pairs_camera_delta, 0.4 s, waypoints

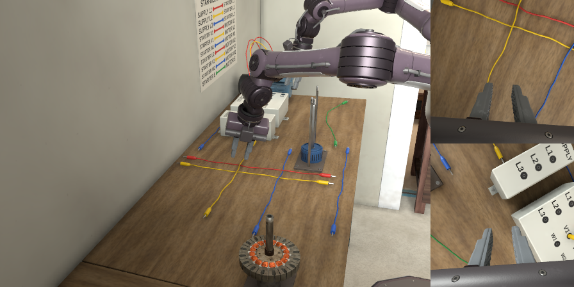R 281 -220 1538, -20 89 41, -71 -42 57, 27. L 71 28 1179, -15 77 62, 98 17 3, 27. Base. Camera 667, -5 -90 -43

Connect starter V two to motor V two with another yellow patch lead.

R: position x=-56 y=+44 z=-25 rotation rx=+10.2 ry=-13.7 rz=-19.4 | L: position x=-36 y=+21 z=-27 rotation rx=-16.3 ry=+13.4 rz=+4.9 | base forward=+0 left=+0 turn_left=+0.0
